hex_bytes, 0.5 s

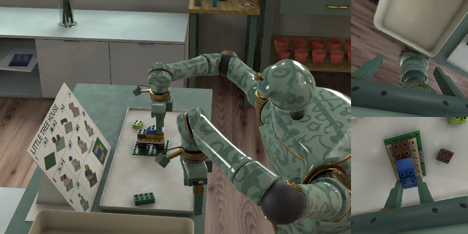R -49 1114 1764, 0 100 0, 10 0 99, 30. L 49 943 1171, 0 100 0, -18 0 98, 110. Base. Camera 2002, 0 52 86, 100 -1 0

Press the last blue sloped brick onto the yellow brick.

7F07EF83B800800800FFF800800800800800800000800800800
